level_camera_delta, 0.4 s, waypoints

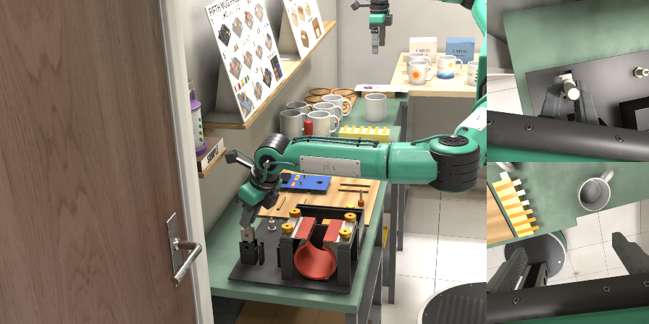R 452 542 2246, 0 100 0, 39 0 92, 110. L -39 716 1321, -33 91 26, 61 0 79, 16. Base. Camera 849, -3 39 92, 100 7 0

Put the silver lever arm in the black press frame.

R500500500500500500500 L501500502500500500485 B500500500
